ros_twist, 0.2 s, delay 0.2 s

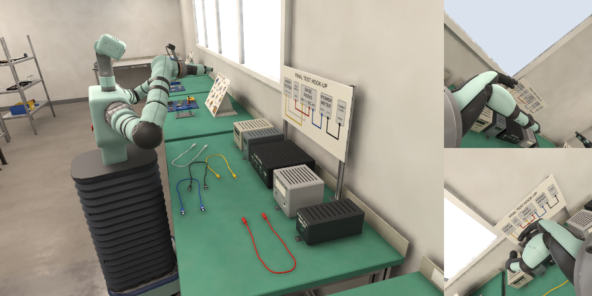R 397 -265 1369, 62 78 -13, 75 -63 -21, 15, tips 14 20 91, 14 58 91, 5 37 63. L 471 190 1311, -1 -98 17, -100 2 3, 81, tips 13 10 103, 18 -89 104, 3 -89 105. Base. Camera -4 -1402 1553, 34 84 -42, 91 -40 -7

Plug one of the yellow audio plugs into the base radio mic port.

right_twist: {linear: {x: -0.006, y: 0.004, z: 0.002}, angular: {x: 0.00, y: 0.00, z: 0.00}}
right_gripper: {position: 0.015}
right_thumb: {thumb_x: 0.000, thumb_y: 0.000, thumb_z: 0.000}
right_index: {index_x: 0.000, index_y: 0.000, index_z: 0.000}
right_middle: {middle_x: 0.000, middle_y: 0.000, middle_z: 0.000}
left_twist: {linear: {x: -0.006, y: 0.003, z: 0.002}, angular: {x: 0.00, y: 0.00, z: 0.00}}
left_gripper: {position: 0.081}
left_thumb: {thumb_x: 0.000, thumb_y: 0.000, thumb_z: 0.000}
left_index: {index_x: 0.000, index_y: 0.000, index_z: 0.000}
left_middle: {middle_x: 0.000, middle_y: 0.000, middle_z: 0.000}
cmd_vel: {linear: {x: 0.040, y: -0.025}, angular: {z: 0.08}}
